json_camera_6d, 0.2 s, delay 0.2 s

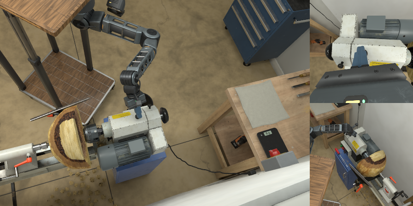R -81 62 1259, 16 80 58, -85 42 -33, 0. Camera 2394, 15 -40 -91
{"arm": {"position": [-0.081, 0.062, 1.259], "rotation": [0.509, 0.437, -0.742, -0.845, 0.418, -0.333], "gripper": 0.000}}

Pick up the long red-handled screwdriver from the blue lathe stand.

{"arm": {"position": [-0.078, 0.055, 1.242], "rotation": [0.509, 0.438, -0.741, -0.845, 0.418, -0.333], "gripper": 0.000}}
